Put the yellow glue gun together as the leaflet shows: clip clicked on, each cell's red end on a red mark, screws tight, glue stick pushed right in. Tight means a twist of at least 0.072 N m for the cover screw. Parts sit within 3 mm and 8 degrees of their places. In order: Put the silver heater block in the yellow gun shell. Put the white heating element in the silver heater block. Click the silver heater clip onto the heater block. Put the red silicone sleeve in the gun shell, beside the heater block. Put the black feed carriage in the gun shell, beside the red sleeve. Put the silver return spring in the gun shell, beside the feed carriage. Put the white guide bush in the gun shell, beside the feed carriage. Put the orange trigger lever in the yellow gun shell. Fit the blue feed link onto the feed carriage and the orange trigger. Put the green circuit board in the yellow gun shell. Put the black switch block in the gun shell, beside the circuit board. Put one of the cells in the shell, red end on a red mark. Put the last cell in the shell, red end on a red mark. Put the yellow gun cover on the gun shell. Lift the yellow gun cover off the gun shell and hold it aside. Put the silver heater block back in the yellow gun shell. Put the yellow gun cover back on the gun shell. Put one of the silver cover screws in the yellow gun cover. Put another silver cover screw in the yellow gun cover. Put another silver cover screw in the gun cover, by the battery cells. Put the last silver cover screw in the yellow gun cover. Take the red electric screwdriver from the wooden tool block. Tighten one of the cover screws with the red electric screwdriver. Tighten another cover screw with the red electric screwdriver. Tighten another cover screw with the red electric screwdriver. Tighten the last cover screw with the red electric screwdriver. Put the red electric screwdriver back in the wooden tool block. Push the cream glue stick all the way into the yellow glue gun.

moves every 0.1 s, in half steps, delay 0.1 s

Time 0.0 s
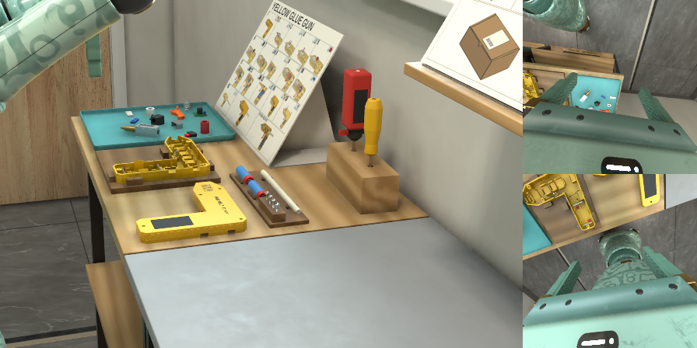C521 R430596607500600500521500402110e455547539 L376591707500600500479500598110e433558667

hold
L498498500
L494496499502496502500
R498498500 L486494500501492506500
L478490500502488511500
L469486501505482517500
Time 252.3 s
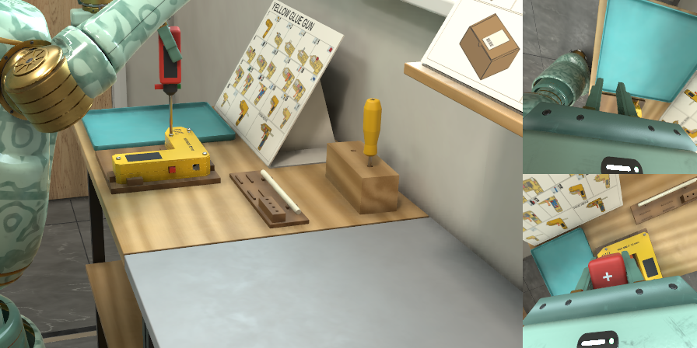C521 R461604662540591507515501401042e474548595 L416621698499600500596500529025e352582725

hold
R500508500
hold
hold
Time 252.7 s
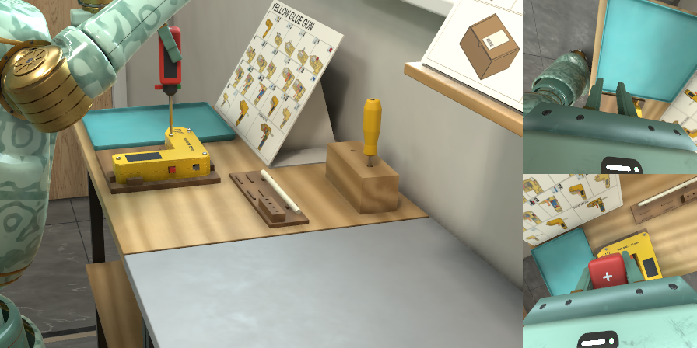C521 R461604662540592507515501401042e475548595 L416621698499600500596500529025e352582725

hold
hold
R498508500
hold
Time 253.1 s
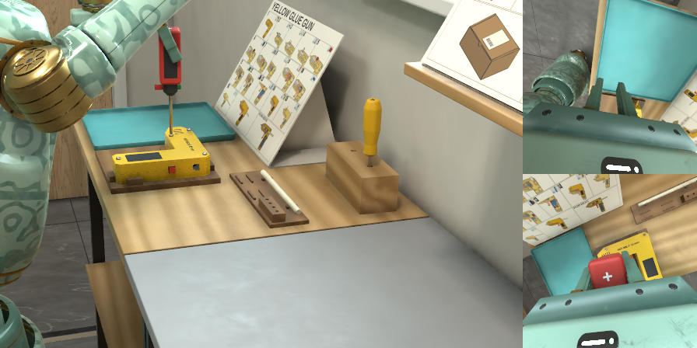C521 R461604662540592507515501401042e475548595 L416621698499600500596500529025e352582725

R500508498
hold
R500508500
hold
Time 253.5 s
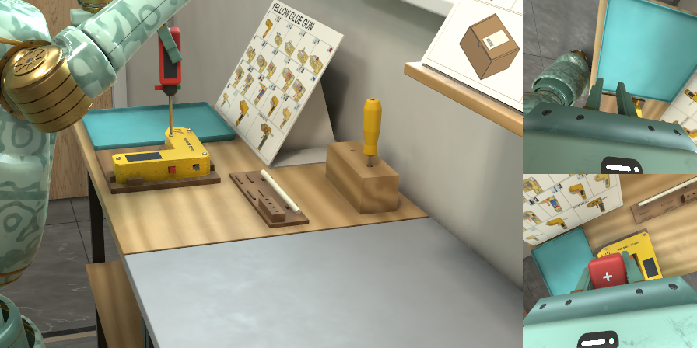C521 R461604662540591507515501401042e475548595 L416621698499600500596500529025e352582725

hold
R500508498
hold
hold
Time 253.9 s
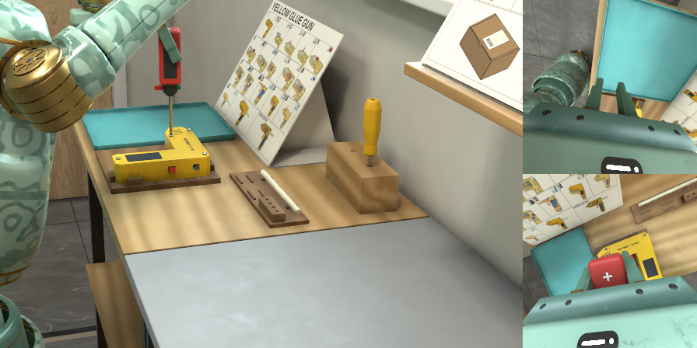C521 R460604662540591507515501401042e475548595 L416621698499600500596500529025e352582725

hold
R500508500
hold
hold
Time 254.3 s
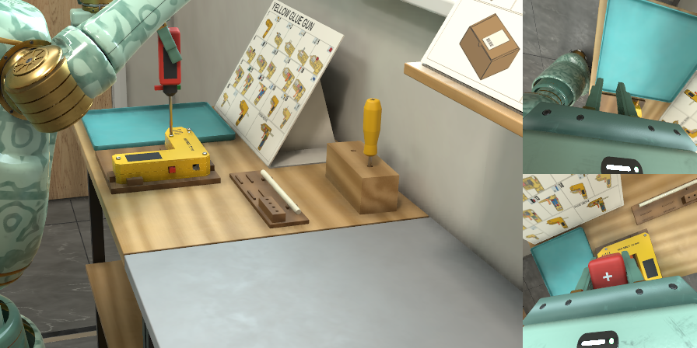C521 R460604662540591508517501401042e475548595 L416621698499600500596500529025e352582725

R500510498
hold
hold
R500508498
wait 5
R500510498
hold
